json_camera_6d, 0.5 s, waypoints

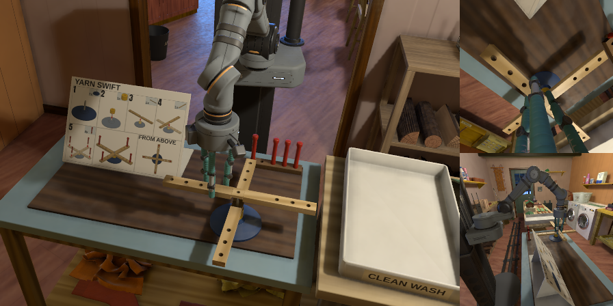R -38 81 1077, -5 81 59, 22 -57 79, 43. Base. Camera 820, 6 -81 -59
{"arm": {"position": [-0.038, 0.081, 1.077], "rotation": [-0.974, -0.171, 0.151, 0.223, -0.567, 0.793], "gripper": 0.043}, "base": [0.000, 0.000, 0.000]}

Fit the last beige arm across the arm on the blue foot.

{"arm": {"position": [-0.040, 0.098, 1.093], "rotation": [-0.974, -0.169, 0.152, 0.222, -0.567, 0.794], "gripper": 0.032}, "base": [0.000, 0.000, 0.000]}
